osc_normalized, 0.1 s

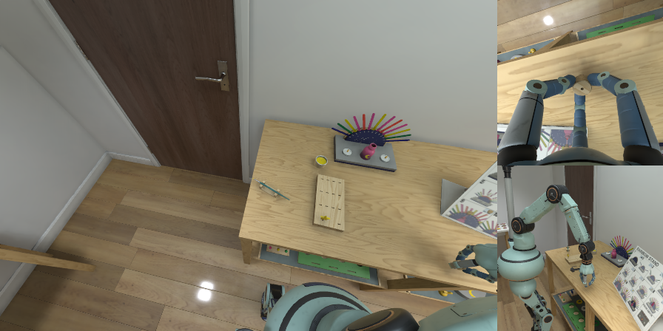R 257 -433 45, 0 0 -100, 69 72 0, 19, tips 0 -16 146, 18 11 146, -15 8 146. Base. Head 12 57. Camera 37 225 756, 53 11 -84, 21 -98 0

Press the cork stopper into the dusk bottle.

[0.000, 0.000, 0.000, 0.000, 0.000, 0.000, 0.93, 0.000, 0.000, 0.000, 0.000, 0.000, 0.000, 0.000, 0.000, 0.000, 0.000, 0.000, 0.000, 0.000, 0.000]
